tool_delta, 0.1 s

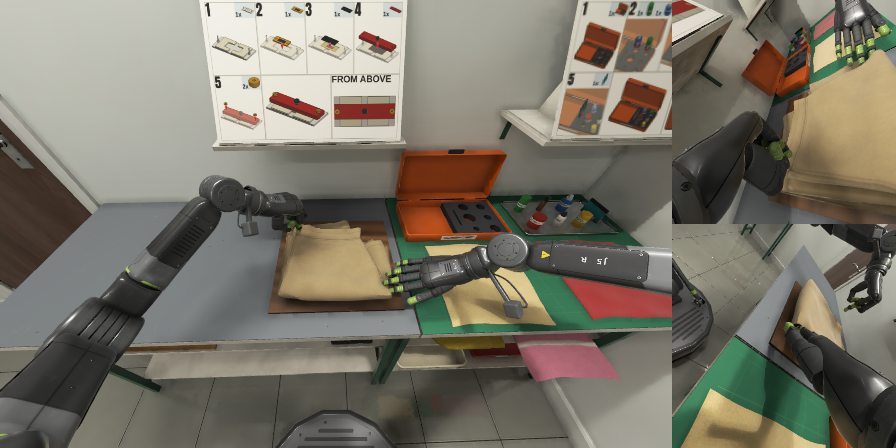R 229 557 316, -3 98 18, -100 -4 4, 29, tips 55 104 74, 26 144 97, 5 153 102, -18 144 98, -40 123 85. L -106 471 456, 14 98 15, -86 20 -46, 0, tips 21 -44 80, 17 -48 125, 6 -44 74, -10 -40 66, -22 -39 60. Base. Head 0 41. Camera 583, 0 70 71, 100 0 0

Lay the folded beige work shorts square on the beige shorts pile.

R504498507504501497485t501500500i500500500m506488511r500500500l500500500 L487524500497501505500t501499500i500500500m500499500r500500500l501500501 B500500500 E501500
